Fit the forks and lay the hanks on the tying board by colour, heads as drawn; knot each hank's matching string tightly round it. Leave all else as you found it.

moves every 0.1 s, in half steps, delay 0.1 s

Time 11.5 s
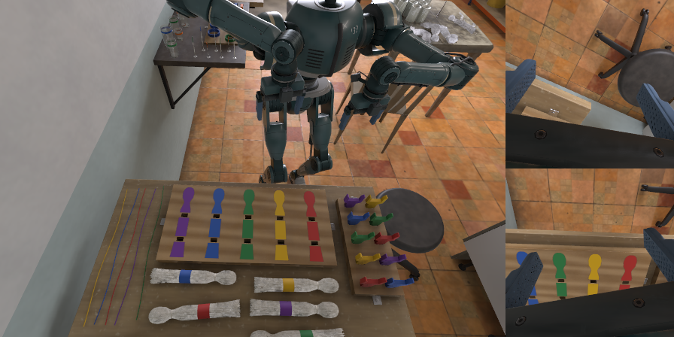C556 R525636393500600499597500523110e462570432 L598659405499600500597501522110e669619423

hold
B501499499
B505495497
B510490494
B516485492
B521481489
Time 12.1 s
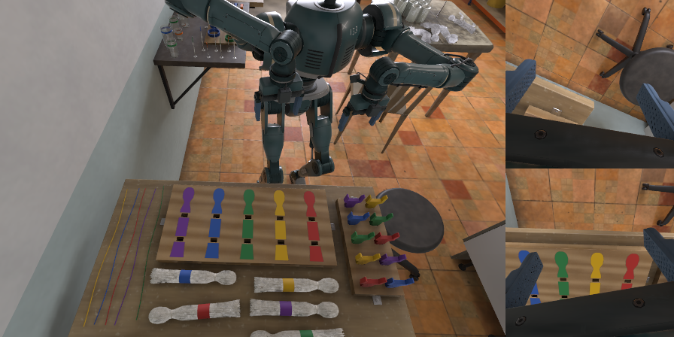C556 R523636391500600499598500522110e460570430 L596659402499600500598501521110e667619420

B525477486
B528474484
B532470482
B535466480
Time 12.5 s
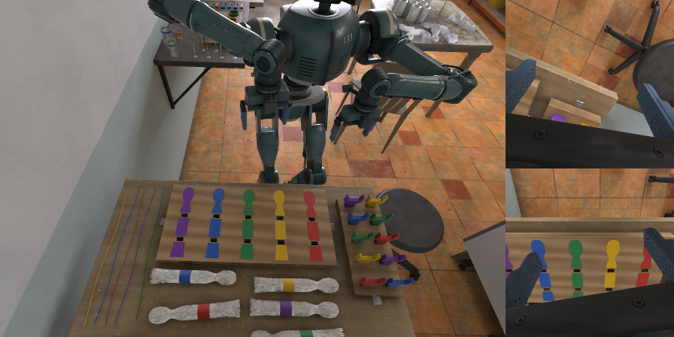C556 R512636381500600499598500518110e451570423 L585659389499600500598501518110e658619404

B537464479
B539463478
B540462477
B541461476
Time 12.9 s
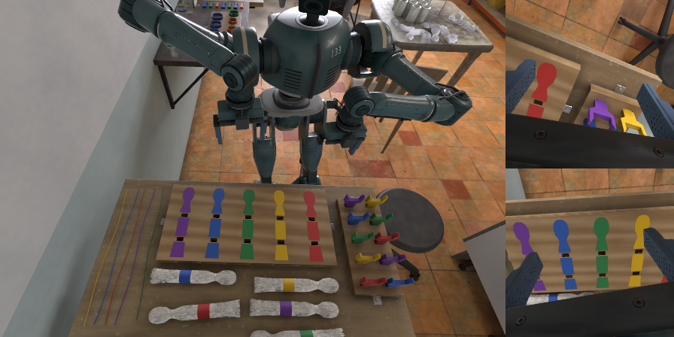C556 R494636366500600499599500512110e435570412 L568659370499600500599501511110e641619380

B541461477
B539462478
B537464479
B536466479
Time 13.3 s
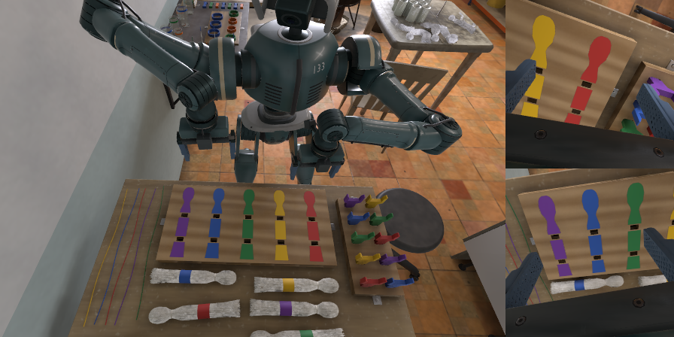C556 R473636350500600499600500505110e418570400 L547659349499600500600501505110e621619355

B534468481
B531471483
B526475485
B522479487
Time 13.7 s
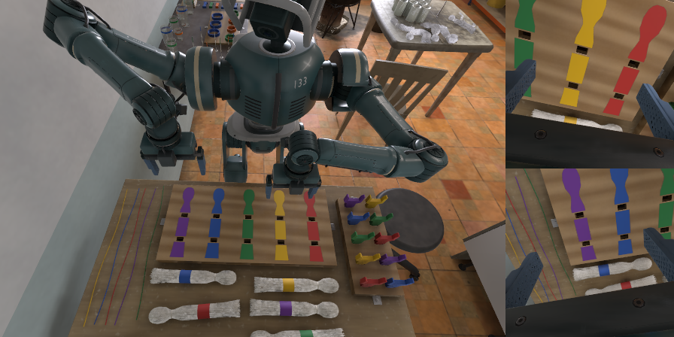C556 R455636338500600499600500499110e403570392 L528659333499600500600501499110e603619334

B518483490
B513488493
B508493495
hold
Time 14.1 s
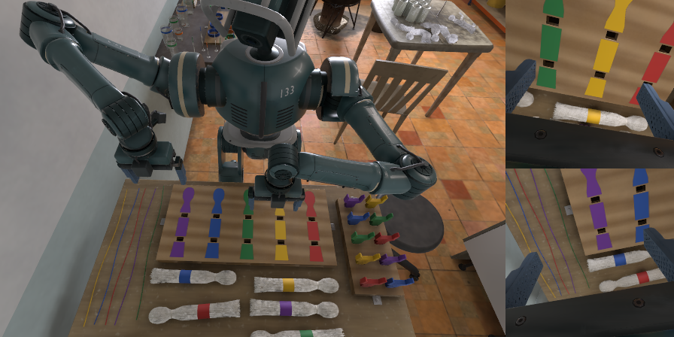C556 R445636333500600499600500496110e394570388 L518659325499600500600501496110e592619324

hold
R498500499500502500460 L504500501500498500460
R487502485500516500460 L522500504503484502460e530482507
R473502469500530500460 L541498509506470505460e554476521
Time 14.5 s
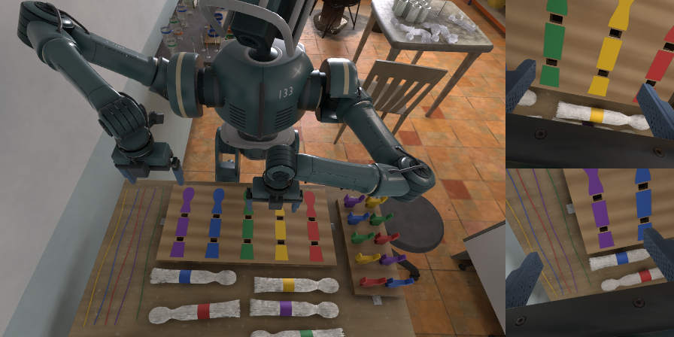C556 R444636332500600499600500495105e394570388 L518659325499600500600501496110e592619323

R468502463500536500460 L552498512507464508460
R469504461500538500460 L553498516507462508460
R468504460500540500468 L551498519508462506460
R465502461500540500500 L551500522508462506460
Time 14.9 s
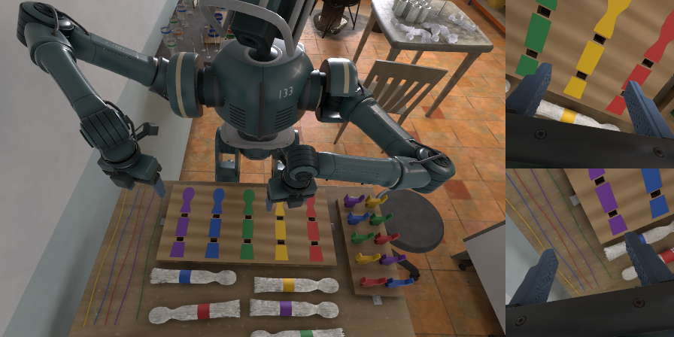C556 R438637325500600499596499471069e394570386 L527658327494600504598505520074e605616328

R466502462500538500500 L550502520506464505500
R466502462499538502500 L550504523506462505500
R466504462500540503500 L549506522508462506500
R466504462502540501500 L550506520508462506500
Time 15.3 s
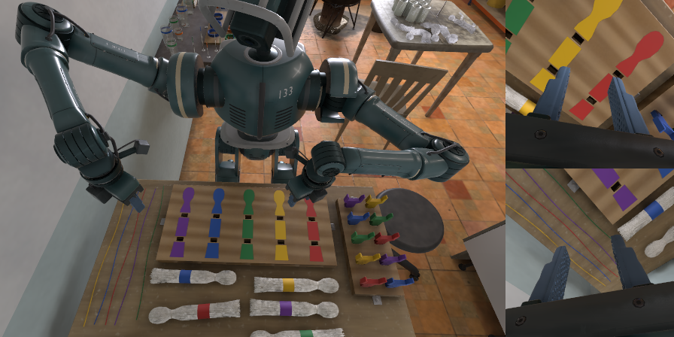C556 R431637317500600499583499445046e396569383 L538659332489599506588507547038e618618337

R466504459500540500500 L550510520508462506500
R466502459499538502500 L550512520508462506500
R466502462499538502500 L551514519508462506500
R466502462500538500500e498516476 L549516518508462506500
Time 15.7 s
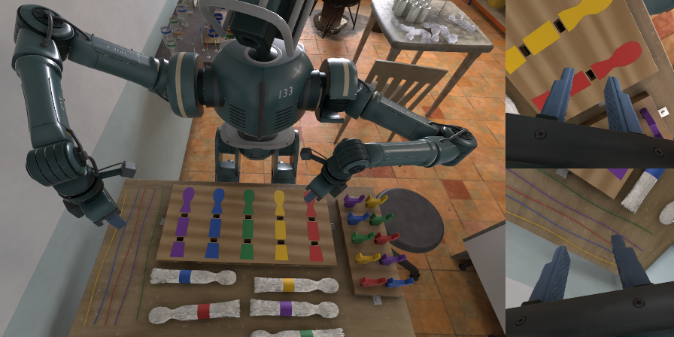C556 R423638308500600500564500423046e398568378 L549661336482598508571508570034e630620351

R466504462500540500500e497520475 L548518516506462505500
R465504461500540500500 L548520516506464505500
R468502460499538502500 L546522515508464506500
R468502460499538502500e501518473 L547526514507462508500
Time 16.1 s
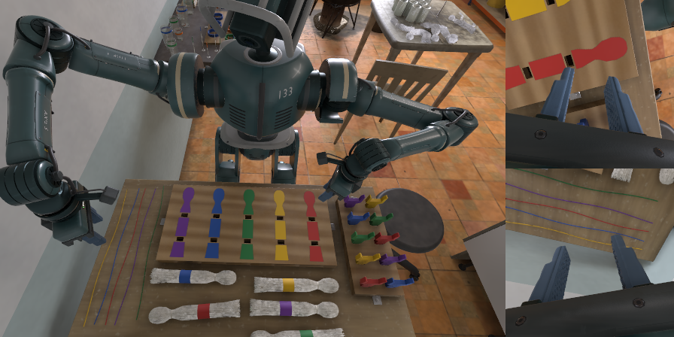C556 R416638300500600500538500408046e399571372 L559664339475597507548506587034e640620368

R466504462500538500500 L546528512506462505500
R464504462500538500500 L546530510506462505500
R469502464499536502500e508514473 L547536508508464506500
R476502469499532502500e501522476 L551542509506466505500
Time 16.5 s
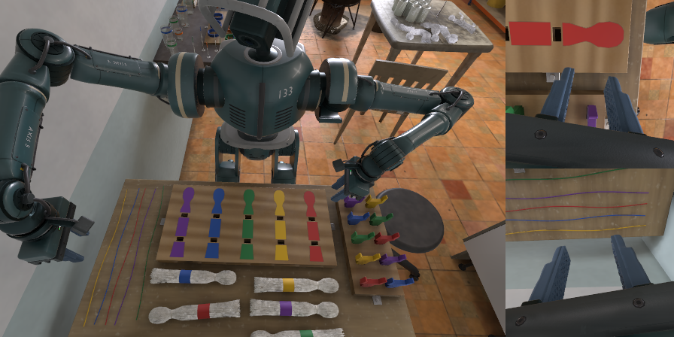C556 R409639292500600500511500401046e401574365 L569670342469595504522503598034e645618386

R483502482500518500500 L557550508505476504500
L561556506
L555556504500498500500
L542546502
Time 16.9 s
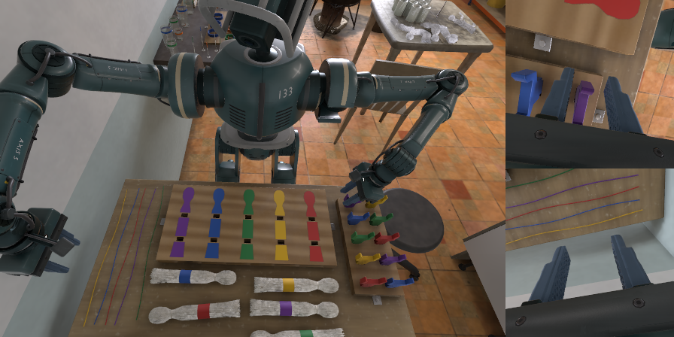C556 R405639288500600500496500400046e401577362 L581681343465594502504500600034e646614400

L523526500
L507508500
hold
hold
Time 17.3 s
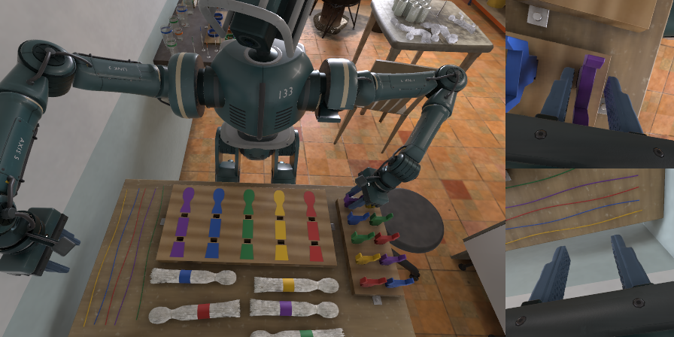C556 R405639288500600500496500400046e401577362 L586687344466594501504500600034e646613402

hold
hold
R498500499 L497500498
hold
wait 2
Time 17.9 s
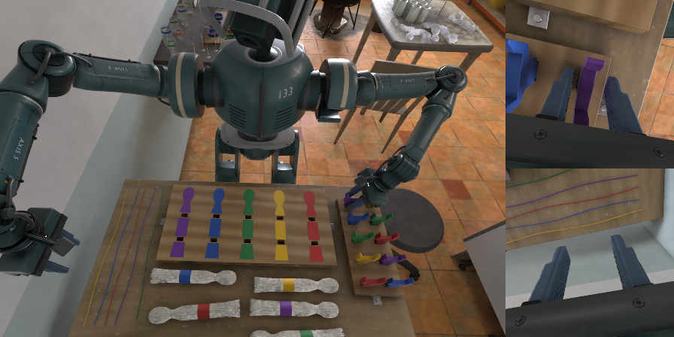C556 R405639287500600500496500400046e401577362 L586687343466594501504500600034e646613402

L499502494500500500466
L499504492
L499502494
hold
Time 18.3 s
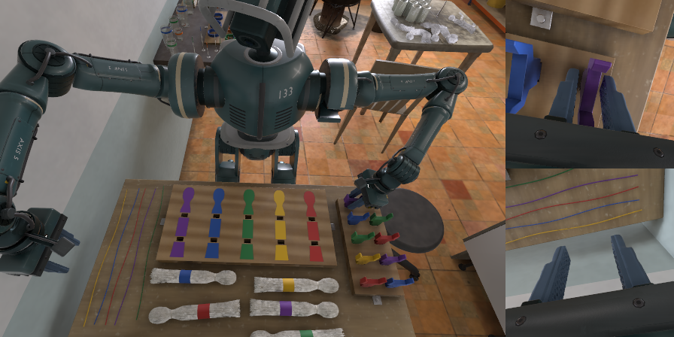C556 R405639287500600500496500400046e401577362 L586687342466594501504500600020e646614401

hold
L500496500
L500470500
L493444500
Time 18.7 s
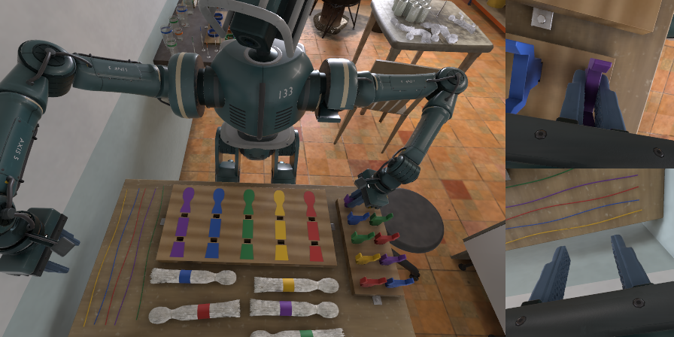C556 R405639287500600500496500400046e401577362 L586687342466594502504500600011e646614401

L457442497
L418458493
L394476490
L389488491
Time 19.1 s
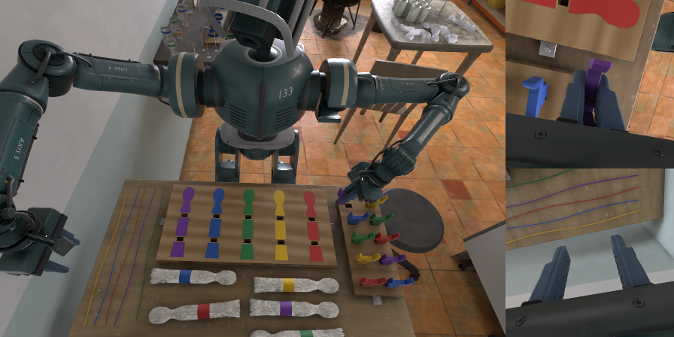C556 R405639287500600500496500400046e401577362 L574676341466594501504500600011e646615396

L385496493
L385498493e461534367
L386500491e442532365
L386500491e428530370
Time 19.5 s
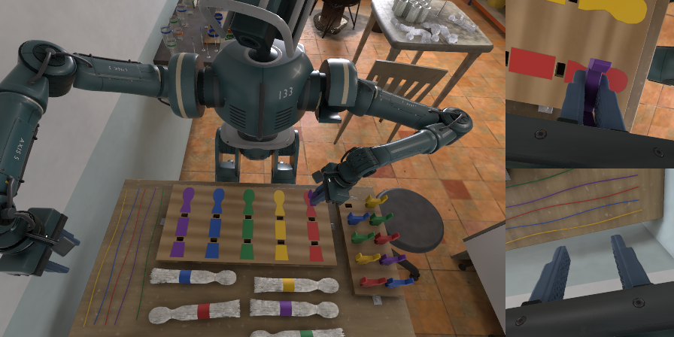C556 R405639287500600500496500400046e401577362 L550675340466594502504500600011e640624369

L386502494
L386504494
L385504493
L386504494
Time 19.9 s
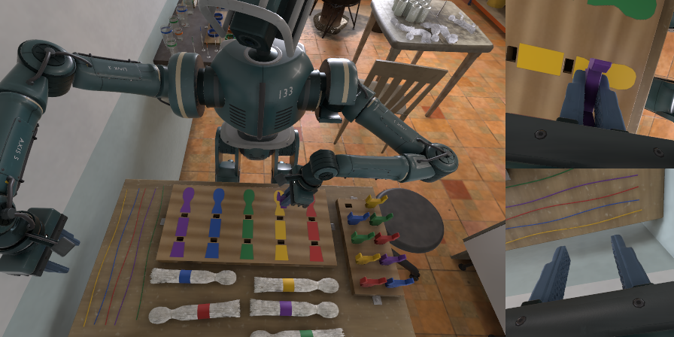C556 R405639287500600500496500400046e401577362 L526676338466594502504499600011e622630343

L386502494
L386504494497500500500
L386504494e382502453
L386506494
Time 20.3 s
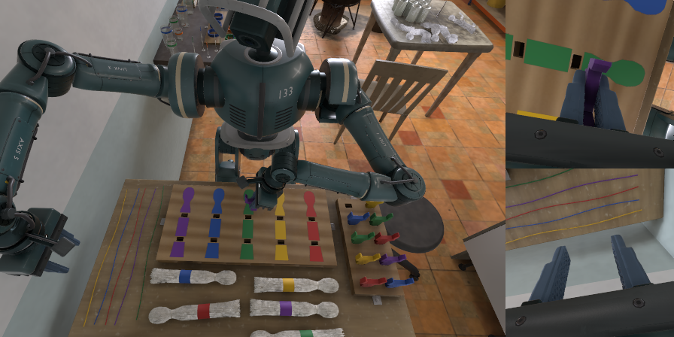C556 R405639287500600500496500400046e401577362 L501676337466594502504500600011e597634327

L388506492
L386506494
L388504492
L388506492
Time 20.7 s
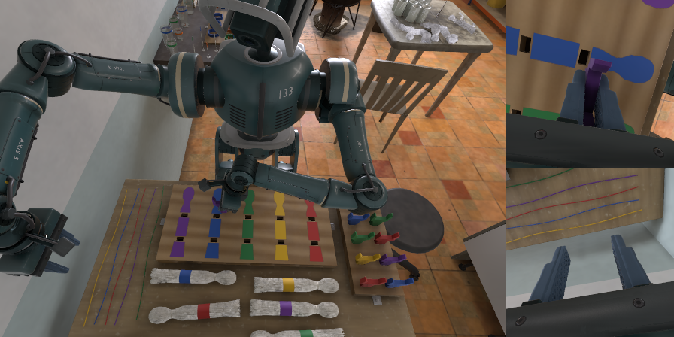C556 R405639287500600500496500400046e401577362 L477678336466594502504500600011e572634322

L388506492
L392506493
L412504496
L437502497
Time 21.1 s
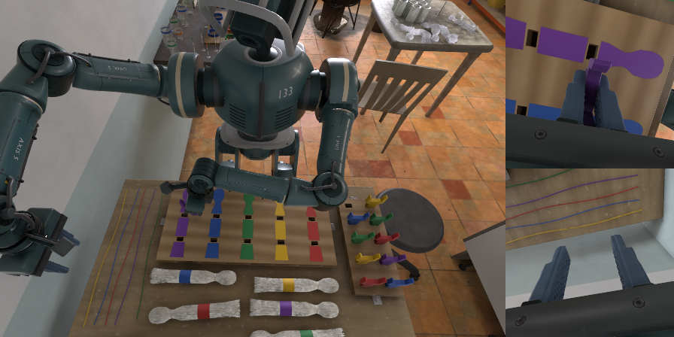C556 R405639287500600500496500400046e401577362 L454679335466594502504500600011e549634324

L465500496
hold
L500500500
hold
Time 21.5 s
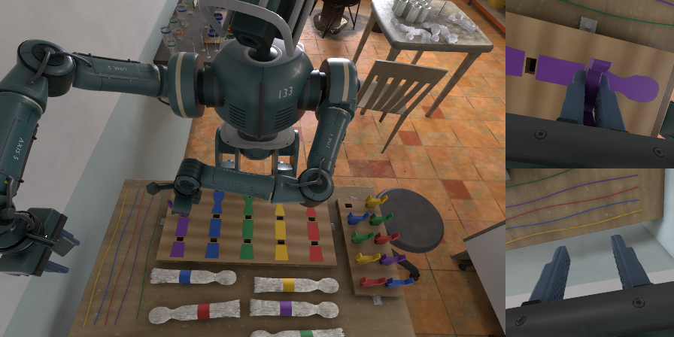C556 R405639287500600500496500400046e401577362 L448679335466594501504500600011e541633326

hold
hold
hold
L502500501
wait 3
L499518502
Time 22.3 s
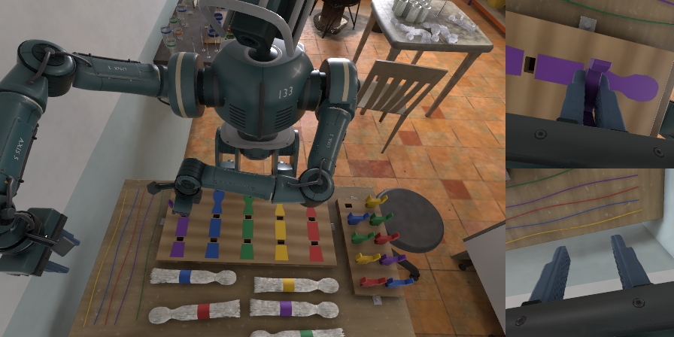C556 R405639287500600500496500400046e401577362 L448679335466594502504500600011e541633326

L498534503
L498540503
L499534502
L500520500
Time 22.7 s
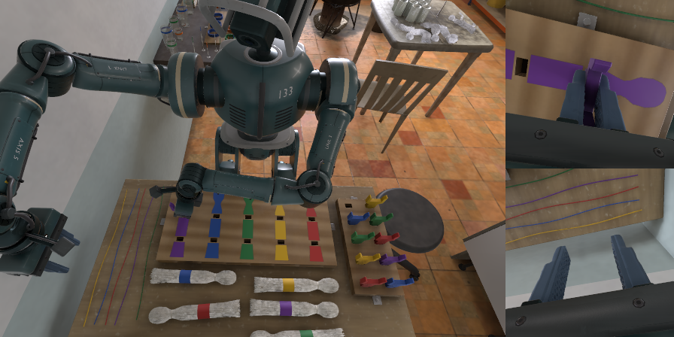C556 R405639287500600500496500400046e401577362 L447686335466594502504500600011e541636327

hold
hold
L500500500500500500523
hold
hold
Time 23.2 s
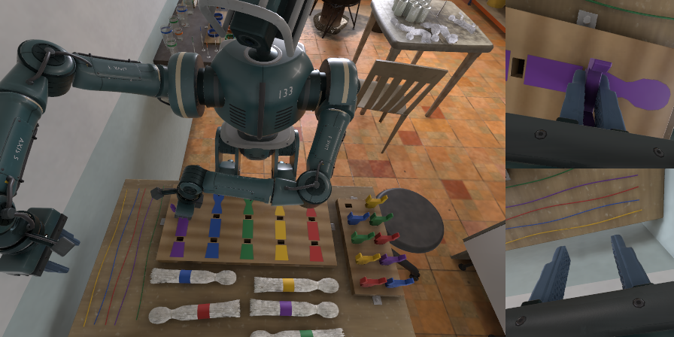C556 R405639287500600500496500400046e401577362 L447687335466594502504500600015e541637327

hold
hold
hold
L515498497
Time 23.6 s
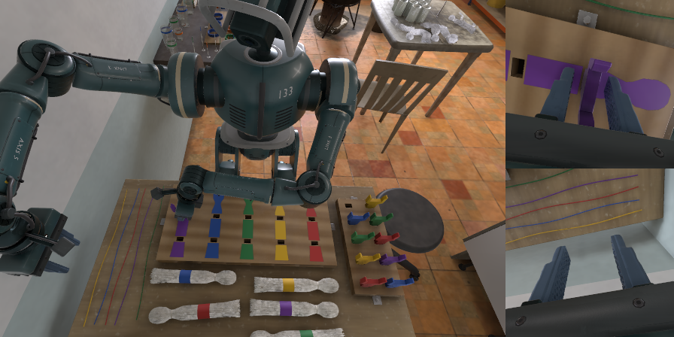C556 R405639287500600500496500400046e401577362 L447687335466594502504500600034e541637327

L540492493
L568482487
L587474481
L597470478
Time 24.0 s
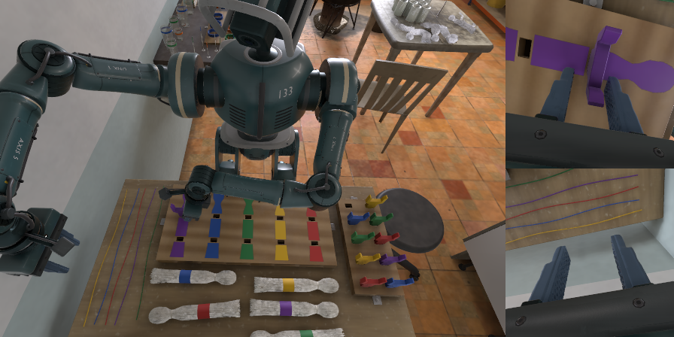C556 R405639287500600500496500400046e401577362 L455685334465594501504500600034e549637324

L599470475
L601470474
L599470475
L601468474
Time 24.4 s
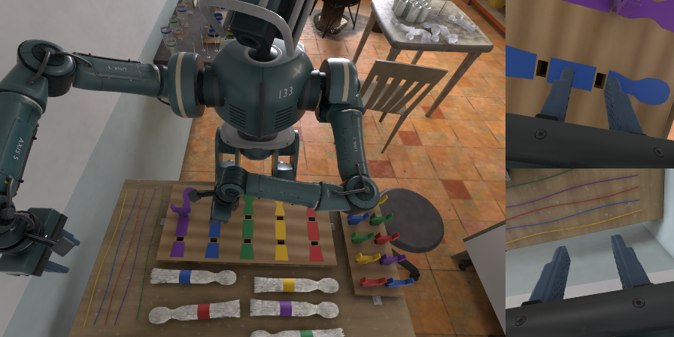C556 R405639287500600500496500400046e401577362 L476679329465594501504500600034e570634321

L599470472
L602472472
L601474474501500498500
L601474474
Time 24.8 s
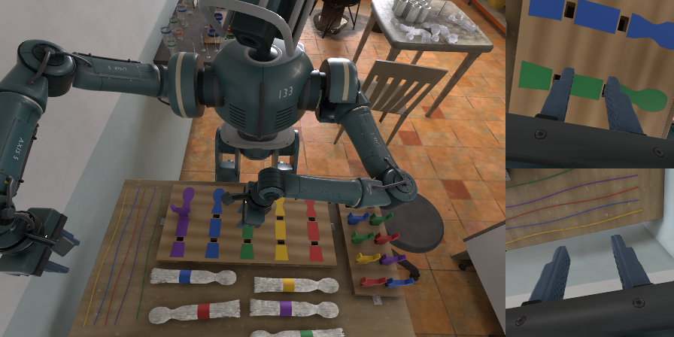C556 R405639287500600500496500400046e401577362 L498673323465594501504501600034e592631324

L600474471
L602476472
L602480472
L602482472
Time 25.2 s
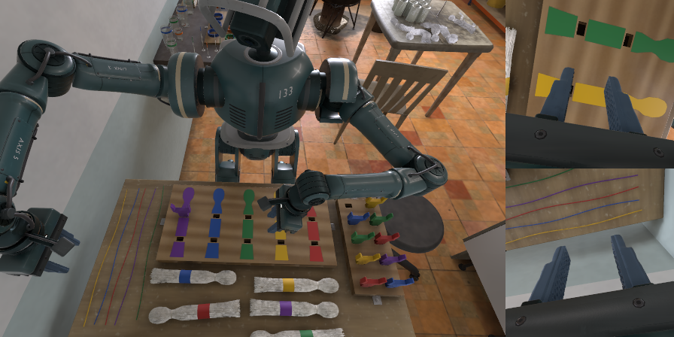C556 R405639287500600500496500400046e401577362 L520667317466594501504501600034e611627333

L602482472
L602486472
L602490472
L603492470
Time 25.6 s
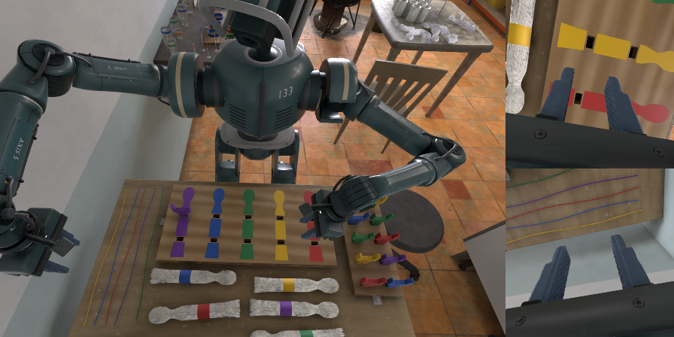C556 R405639287500600500496500400046e401577362 L541663311466594501504501600034e626625345

L605496472
L605500472
L605508472
L603516473502500501500
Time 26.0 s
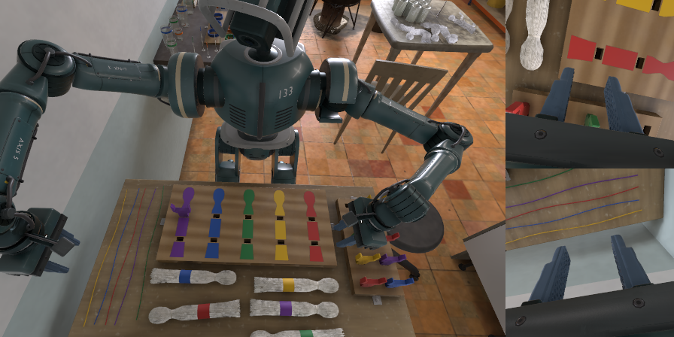C556 R405639287500600500496500400046e401577362 L564662304466594501504501600034e634624357

L602524475
L597536478
L590550478
L580566481
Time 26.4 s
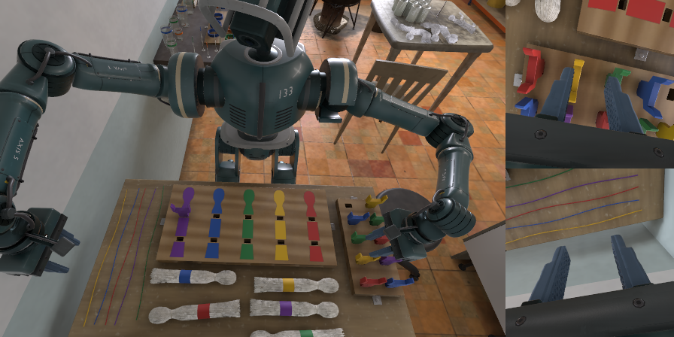C556 R405639287500600500496500400046e401577362 L588669298465594502504500600034e639624366

L568576487
L549574492e502506507
L531564496
L518540496
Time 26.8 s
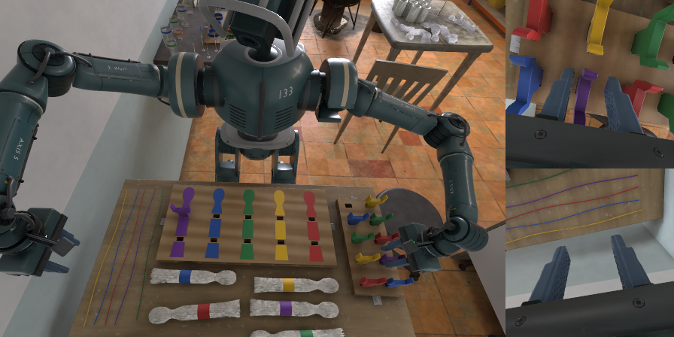C556 R405639287500600500496500400046e401577362 L600682296465594502504500600034e639626367

L506520499500500497500
hold
hold
L500498500
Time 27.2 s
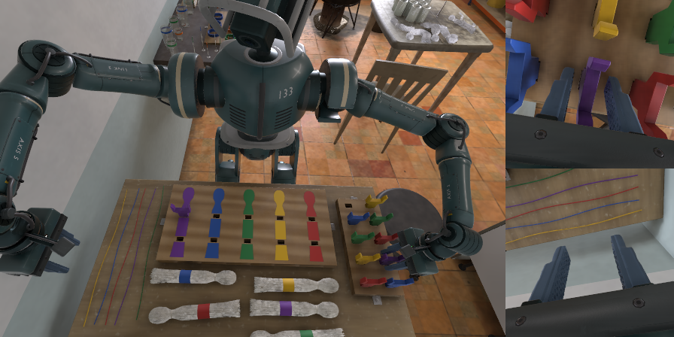C556 R405639287500600500496500400046e401577362 L602688295466594501504500600034e639627367

hold
hold
L501498498
hold
hold
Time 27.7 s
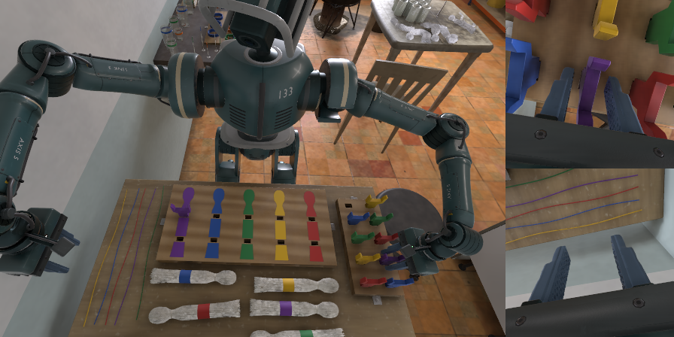C556 R405639287500600500496500400046e401577362 L602687295466594501504500600034e639627367

hold
L498500499500500500466
hold
L500500500
hold
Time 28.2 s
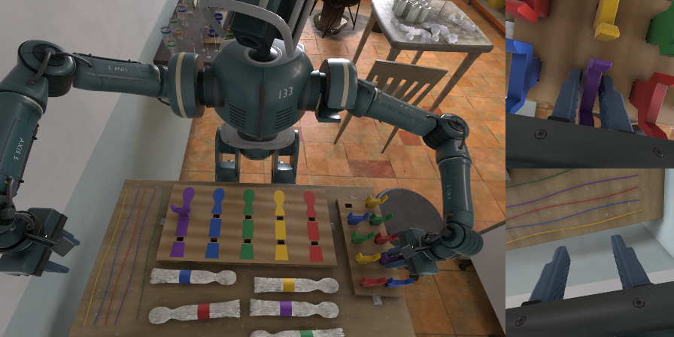C556 R405639287500600500496500400046e401577362 L602687295466594501504500600017e639627367

hold
hold
L500484500
L500456500
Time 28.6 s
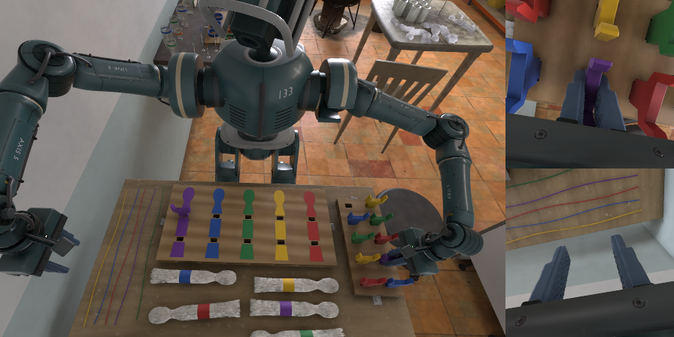C556 R405639287500600500496500400046e401577362 L602687295466594501504500600011e639627367

L494424501
L486404502
L469398504
L450404507
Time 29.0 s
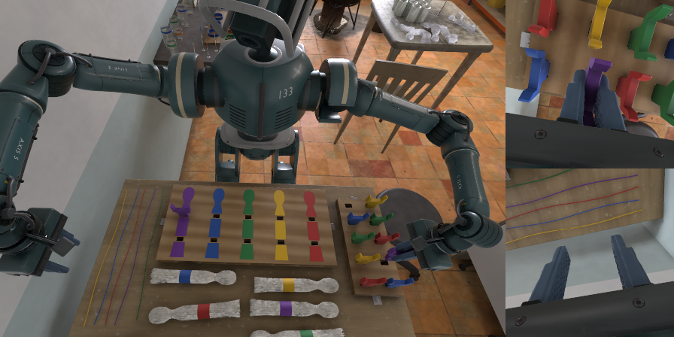C556 R405639287500600500496500400046e401577362 L600670295466594501504500600011e640624367

L427424510
L409446514
L398466515
L392480516
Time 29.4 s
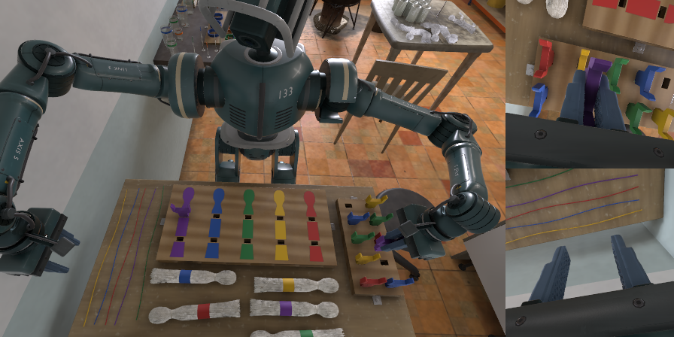C556 R405639287500600500496500400046e401577362 L584656298467594501504500600011e638621363

L388494515e474496455
L388502515
L388510515
L391516515
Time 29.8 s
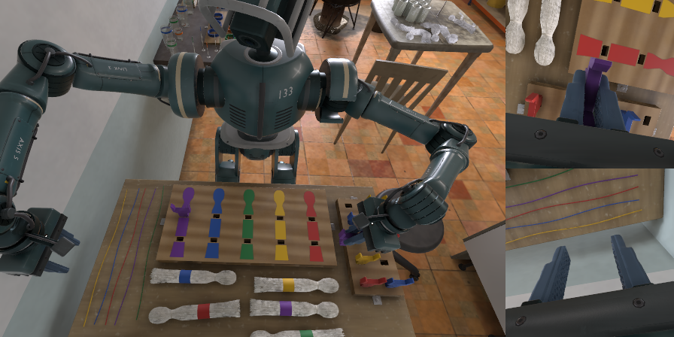C556 R405639287500600500496500400046e401577362 L560654302467594501504500600011e632621353

L391520515
L391520515499500502500
L391522515
L392526516
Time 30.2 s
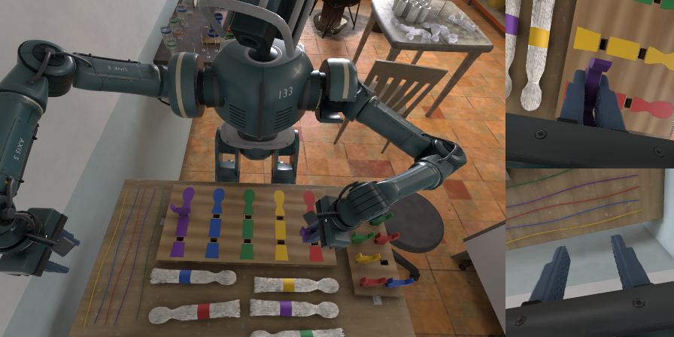C556 R405639287500600500496500400046e401577362 L536659305466594501504500600011e621623341

L391528515e424510447
L392528513e419506451
L395526513
L395528513
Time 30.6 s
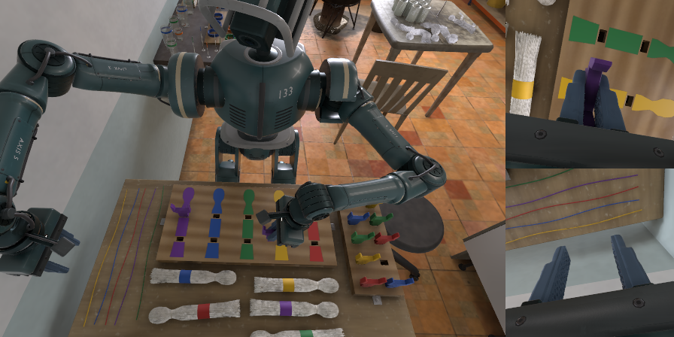C556 R405639287500600500496500400046e401577362 L513665308466594502504500600011e605626329

L393528514
L392528513
L393528512
L393526512
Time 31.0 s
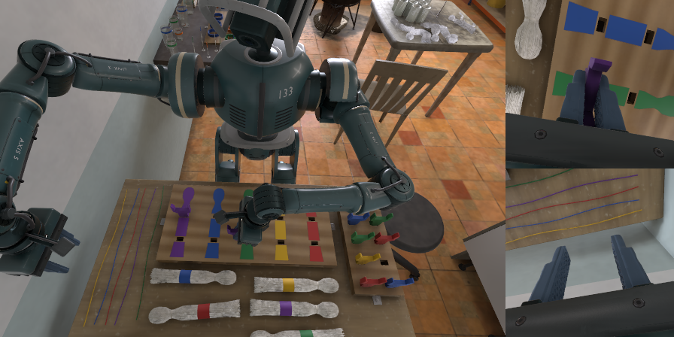C556 R405639287500600500496500400046e401577362 L490671311466594502504499600011e585628322

L392526510
L392524510
L393520509
L394516507497500500500
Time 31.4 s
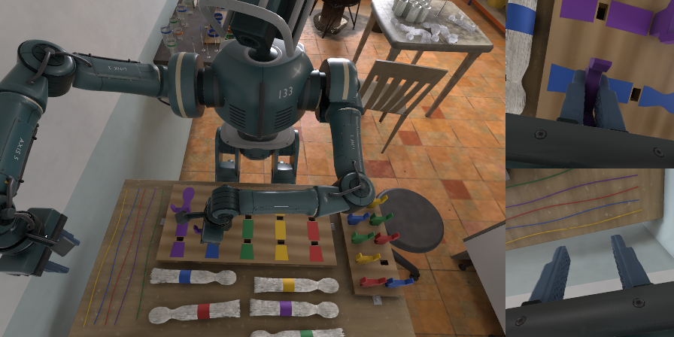C556 R405639287500600500496500400046e401577362 L467676314466594502504499600011e563630321

L405512506
L425508503
L452502501
L480500500
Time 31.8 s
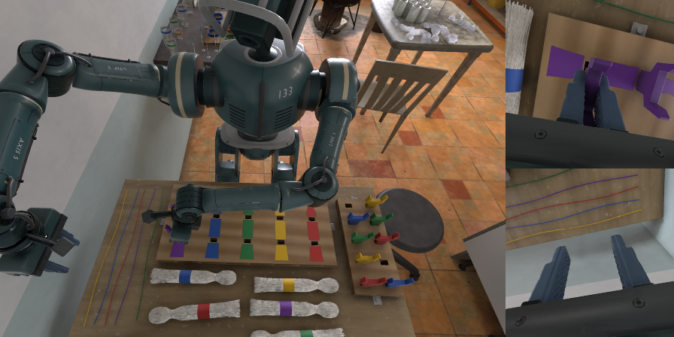C556 R405639287500600500496500400046e401577362 L447679315466594501504500600011e540630326

hold
hold
hold
L500518500
